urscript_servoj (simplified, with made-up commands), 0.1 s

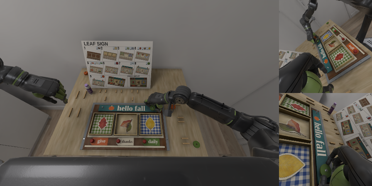R joints 34 45 -61 116 55 -55 1, 372 -76 827, -6 6 -100, 51 86 1, 17, tips 17 25 106, 17 68 108, 6 45 65, -10 42 58, -21 41 52. L joints 68 91 -70 111 125 -76 -76, 322 355 997, 0 0 -100, 1 100 0, 18, tips 15 -23 124, 15 -70 125, 6 -43 74, -10 -40 66, -21 -39 60. Torso joints 448. Base. Head 0 56. Camera 93 2 1405, 56 0 -83, 0 -100 0
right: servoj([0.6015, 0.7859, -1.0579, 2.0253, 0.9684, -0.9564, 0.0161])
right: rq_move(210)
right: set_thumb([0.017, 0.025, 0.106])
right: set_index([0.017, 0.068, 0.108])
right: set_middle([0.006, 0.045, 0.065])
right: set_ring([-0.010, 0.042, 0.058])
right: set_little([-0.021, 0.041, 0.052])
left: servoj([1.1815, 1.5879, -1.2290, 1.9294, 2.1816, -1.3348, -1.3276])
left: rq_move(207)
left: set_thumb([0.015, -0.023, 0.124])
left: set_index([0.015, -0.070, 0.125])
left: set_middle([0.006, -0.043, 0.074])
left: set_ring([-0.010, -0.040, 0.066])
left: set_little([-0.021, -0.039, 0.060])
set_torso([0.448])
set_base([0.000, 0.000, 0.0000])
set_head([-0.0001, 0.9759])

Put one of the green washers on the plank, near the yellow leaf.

right: servoj([0.5929, 0.7844, -1.0606, 2.0141, 0.9670, -0.9425, 0.0072])
right: rq_move(250)
right: set_thumb([0.017, 0.026, 0.105])
right: set_index([0.018, 0.063, 0.106])
right: set_ring([-0.010, 0.041, 0.058])
left: set_thumb([0.015, -0.024, 0.124])
left: set_index([0.015, -0.069, 0.125])
left: set_middle([0.006, -0.043, 0.073])
left: set_little([-0.021, -0.040, 0.059])
set_base([0.000, 0.000, -0.0001])
set_head([0.0020, 0.9768])
